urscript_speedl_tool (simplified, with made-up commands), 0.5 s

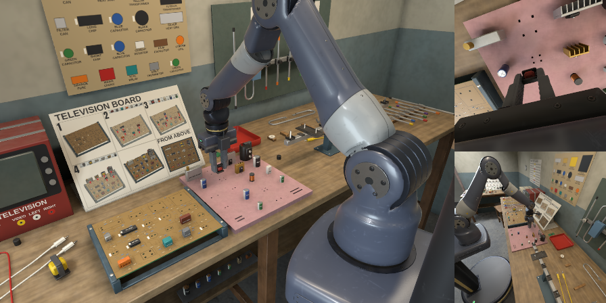R -45 503 848, 0 100 0, 82 0 57, 25. Base. Camera 564, -2 47 88, 100 4 0

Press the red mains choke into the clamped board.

speedl(in_tool([-0.105, -0.194, -0.033, 0.00, 0.00, 0.00]), a=5)
rq_move(255)
set_base([0.000, 0.000, 0.000])
